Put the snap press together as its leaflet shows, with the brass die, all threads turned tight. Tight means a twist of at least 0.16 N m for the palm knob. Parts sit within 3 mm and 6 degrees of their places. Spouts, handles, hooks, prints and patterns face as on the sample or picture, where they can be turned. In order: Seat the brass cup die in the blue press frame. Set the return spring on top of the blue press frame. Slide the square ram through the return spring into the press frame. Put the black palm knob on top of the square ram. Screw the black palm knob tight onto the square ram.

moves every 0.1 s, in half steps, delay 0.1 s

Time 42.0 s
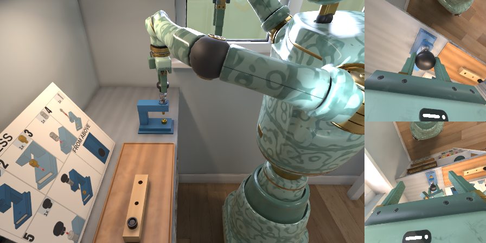C538 R530551427500600500493500400110e551511495 L485603429500600501525501403044e517548364

L498504500
L498504502
L498504502
L498502502
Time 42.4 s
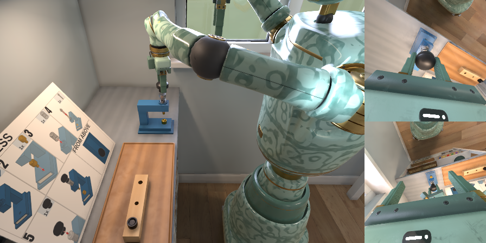C538 R530551427500600500493500400110e551511495 L485603429500600500525500403044e518548364

L497502504
hold
L502504502
L503504505
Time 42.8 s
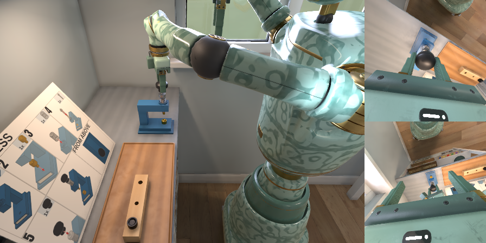C538 R530551427500600500493500400110e551511495 L484603429500600500525500403044e518548365

hold
L501502506
L503502505
L505504505
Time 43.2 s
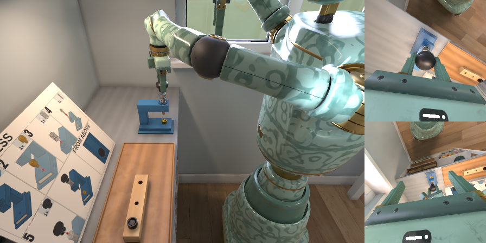C538 R530551427500600500493500400110e551511495 L484603430500600500525500403044e518548366

L506504503
L508502503
L508502503
hold
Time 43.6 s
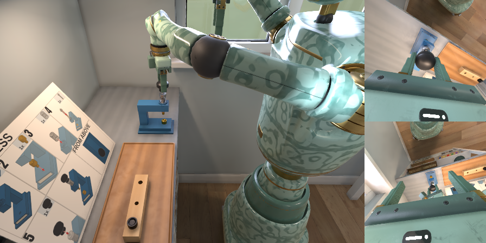C538 R530551427500600500493500400110e551511495 L485603430500600500525500403044e518548365

hold
L502504498
hold
L502506500
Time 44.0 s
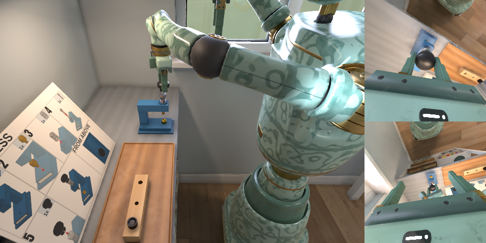C538 R530551427500600500493500400110e551511495 L486603430500600500525500403044e518548365

hold
L500504498
L503504496
L503502494
